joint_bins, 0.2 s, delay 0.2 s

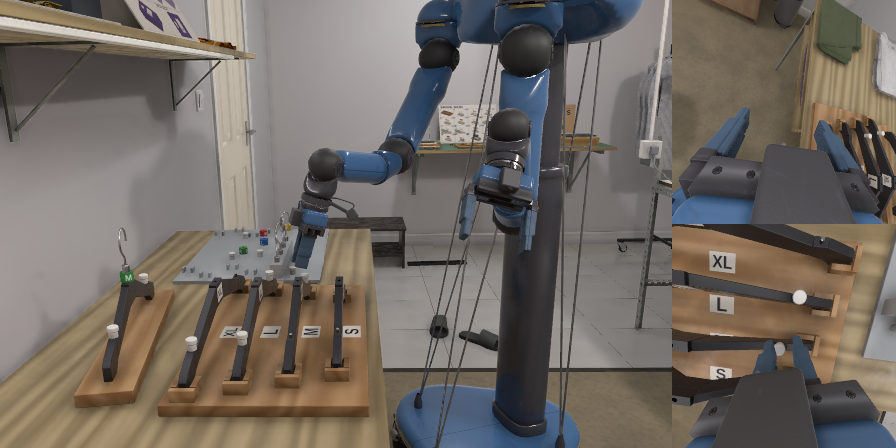R joints -40 40 60 -11 -87 39, 592 154 127, 29 0 -96, -1 -100 0, 26. L joints 52 0 140 0 -100 25, 335 539 258, 40 50 -77, 91 -31 27, 94. Torso joints 710. Base. Camera 835 1338 528, -26 -93 -25, -96 27 -2

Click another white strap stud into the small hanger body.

143 120 153 135 110 111 70 128 128 128 128 128 128 255 128 128 128 128
